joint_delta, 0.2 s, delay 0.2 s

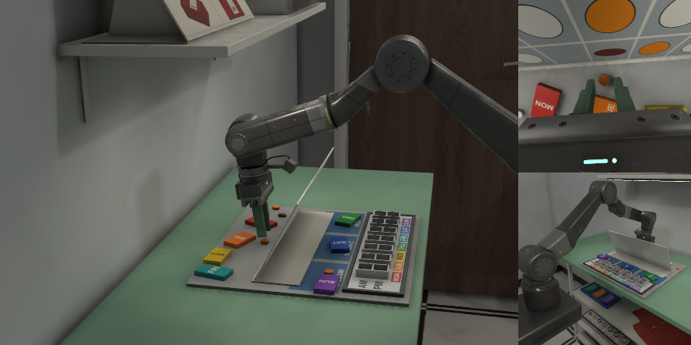R joints -2 65 44 0 79 3, 728 -36 44, -13 0 -99, 0 100 0, 27. Torso joints 441. Base. Camera 350 1448 645, 24 -93 -29, -97 -24 -3

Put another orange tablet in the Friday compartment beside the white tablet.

R501504504500490499500 B500500500
